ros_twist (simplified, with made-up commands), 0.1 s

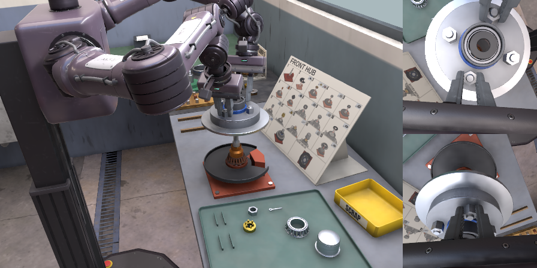R 421 -145 256, 17 28 -94, -85 53 0, 18. L 499 -70 255, -18 -29 -94, -85 53 0, 18. Base. Camera 200 -1010 705, 15 85 -50, 98 -21 -7

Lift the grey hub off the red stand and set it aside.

right_twist: {linear: {x: -0.006, y: 0.162, z: -0.008}, angular: {x: 0.00, y: 0.00, z: 0.00}}
right_gripper: {position: 0.008}
left_twist: {linear: {x: -0.006, y: 0.162, z: -0.007}, angular: {x: 0.00, y: 0.00, z: 0.00}}
left_gripper: {position: 0.008}
cmd_vel: {linear: {x: 0.000, y: 0.000}, angular: {z: 0.00}}
